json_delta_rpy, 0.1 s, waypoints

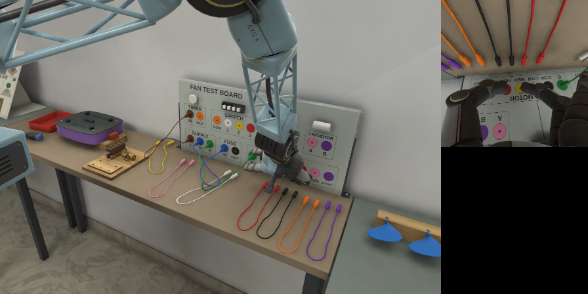R 700 -507 73, 66 -5 -75, 21 97 11, 23, tips 0 -24 158, 30 125 157, 0 22 160, -30 125 157. Camera -171 -590 601, 84 29 -45, 34 -94 2

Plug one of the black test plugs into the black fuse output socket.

{"arm": {"position": {"x": -9.0, "y": -3.1, "z": -30.0}, "rotation": {"roll": -0.4, "pitch": 0.2, "yaw": 0.3}, "grip": 0.12, "thumb": {"thumb_x": 0.0, "thumb_y": 2.6, "thumb_z": -1.0}, "index": {"index_x": 0.0, "index_y": -1.5, "index_z": 1.5}, "middle": {"middle_x": 0.0, "middle_y": -4.1, "middle_z": -1.5}, "ring": {"ring_x": 0.0, "ring_y": -0.5, "ring_z": 0.8}}}
